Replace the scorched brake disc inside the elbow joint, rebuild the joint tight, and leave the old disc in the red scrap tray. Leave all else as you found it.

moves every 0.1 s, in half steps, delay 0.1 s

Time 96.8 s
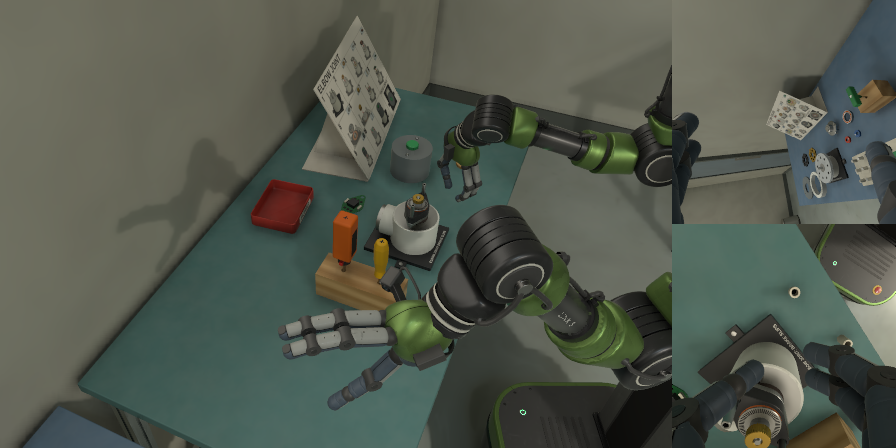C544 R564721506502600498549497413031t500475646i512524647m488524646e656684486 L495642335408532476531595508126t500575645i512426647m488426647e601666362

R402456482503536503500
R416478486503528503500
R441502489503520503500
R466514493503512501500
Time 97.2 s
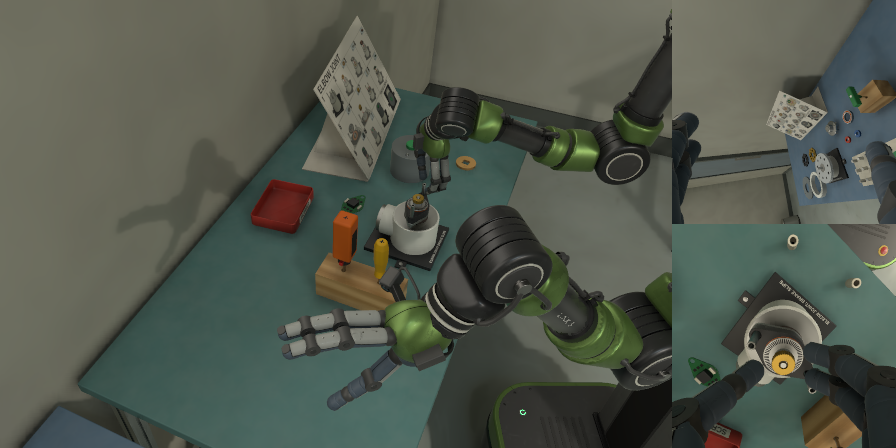C544 R549717504500600499532500405031t500475646i512524647m488524646e639683487 L495642335408532476531595508126t500575645i512426647m488426647e601667362

hold
hold
R503502501
hold
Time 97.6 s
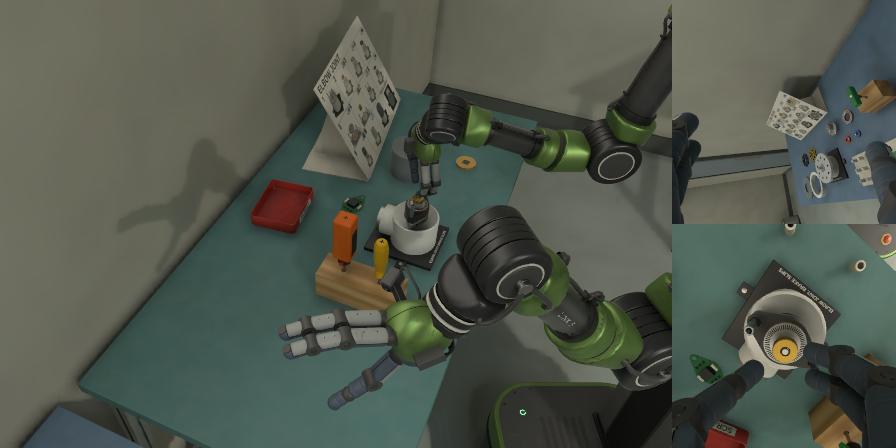C544 R547718503500600500530500405031t500475646i512524647m488524646e637682486 L495642335408532476531595508126t500575645i512426647m488426647e601667362

hold
R501512502
R503524501
R503534501
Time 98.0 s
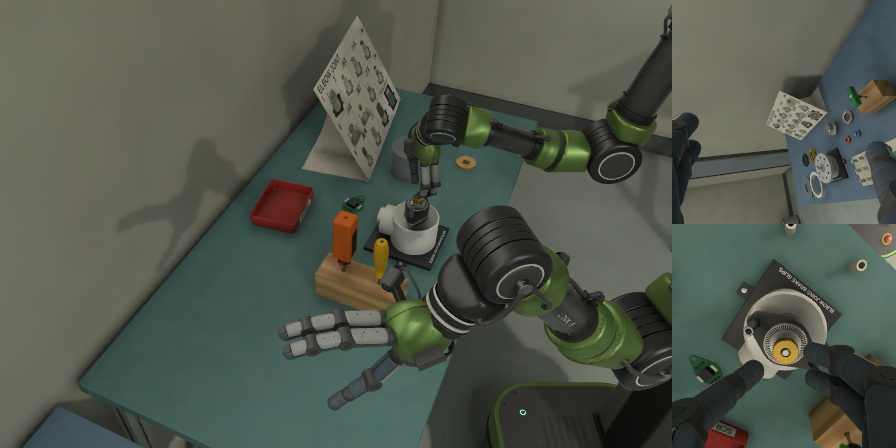C544 R547720503500600500530500405031t500475646i512524647m488524646e637682486 L495642335408532476531595508126t500575645i512426647m488426647e601667362

R503538501
R503534501
R502530499
R502518499
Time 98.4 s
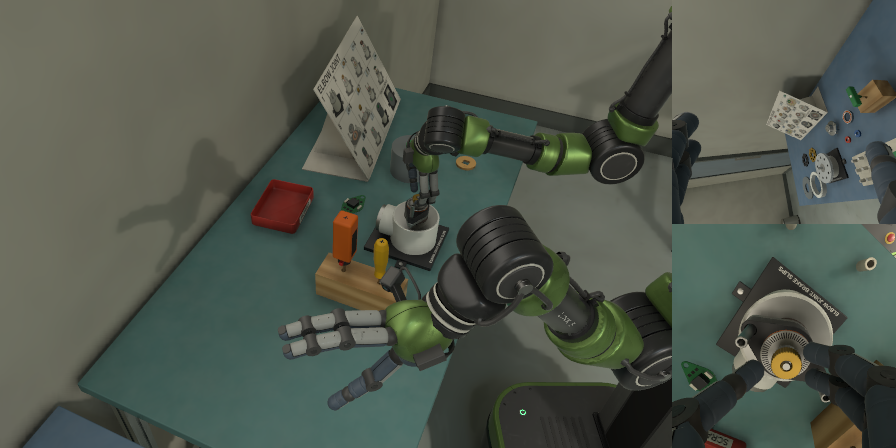C544 R547726503500600500530500405031t500475646i512524647m488524646e638682486 L495642335408532476531595508126t500575645i512426647m488426647e601667362

hold
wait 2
Rt500504500i500496500m500496500
Rt500505500i500495500m500495500
Rt500505500i500495500
